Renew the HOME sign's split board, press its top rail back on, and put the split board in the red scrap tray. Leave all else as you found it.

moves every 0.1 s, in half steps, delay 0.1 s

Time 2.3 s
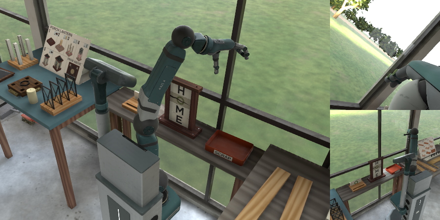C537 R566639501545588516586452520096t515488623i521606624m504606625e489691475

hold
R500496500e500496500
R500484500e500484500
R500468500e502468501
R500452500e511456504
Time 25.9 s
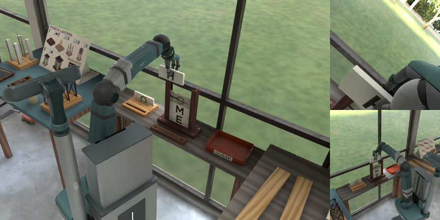C537 R512698588499600501561500579008t515536624i522559625m504559625e445667496

B567500501
B569500500
B567500500
B563500500
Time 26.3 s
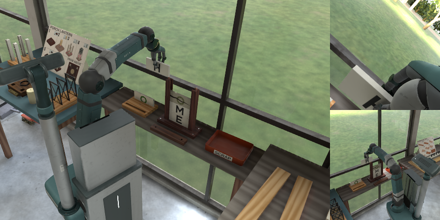C537 R494698609499600501561500580008t515536624i522559625m504559625e427667517

B556500500
B547500500
B536500500
B523500500
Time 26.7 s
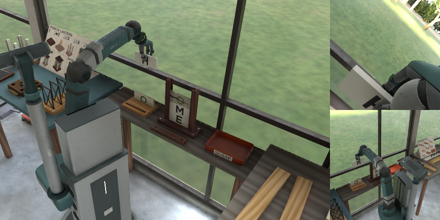C537 R479698626499600501561500580008t515536624i522559625m504559625e414667532

hold
hold
hold
hold
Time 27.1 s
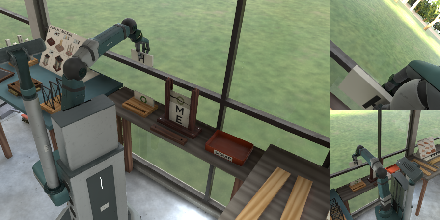C537 R477698629499600501561500580008t515536624i522559625m504559625e413667533

hold
hold
R493526496499500502500
R486556491497500503500
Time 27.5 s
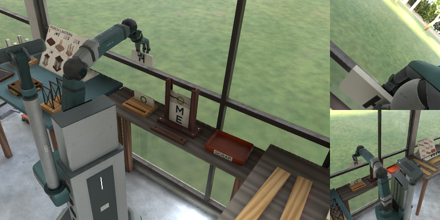C537 R477698629499600501561500580008t515536624i522559625m504559625e412667533

R478586484494500504500
R474604483494500506500
R470614482494500506500
R472616482494500506500
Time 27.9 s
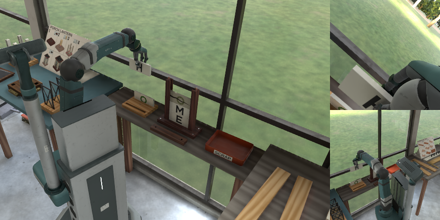C537 R472717626495600498561505579008t515536624i522559625m504559625e409667529

R474616483494498506500
R479616487494498506500
R484616490
R490612492497500503500
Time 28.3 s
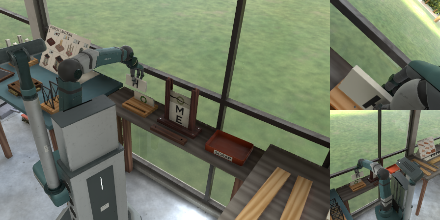C537 R467740622491599493560511580008t515536624i522559625m504559625e409667529

R495592496
R498566499
R500534500
hold
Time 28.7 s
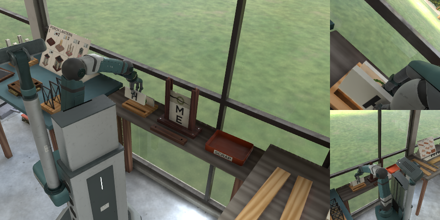C537 R466757621490599492560512579008t515536624i522559625m504559625e412667533

hold
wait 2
R502518501
R502536501
R502544501501500498500
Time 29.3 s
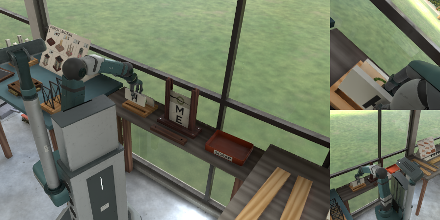C537 R466760621490599492560512579008t515536624i522559625m504559625e413668535

R502538501
R501530503
R501522503
R501514503
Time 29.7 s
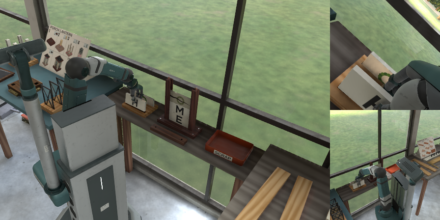C537 R467768622491599493559511580008t515536624i522559625m504559625e415668537

R503508503
R504506506
R504506506
R500506500506500496500
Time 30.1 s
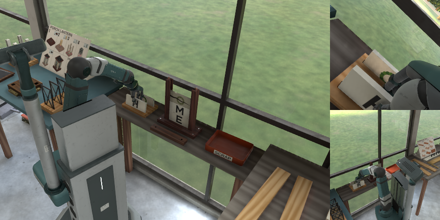C537 R467770623491599493559511580008t515536624i522559625m504559625e416669539

R497508497511500493500
R493510489516500489500
R491512489519500487500
R492508491514500490500
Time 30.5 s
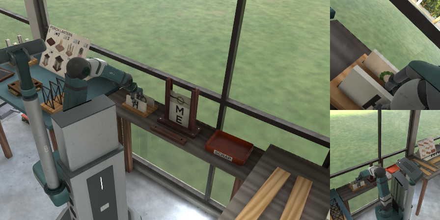C537 R467771622497600501560501580008t515536624i522559625m504559625e414668536

R497504497
hold
hold
Rt500506498i500497499m500497499
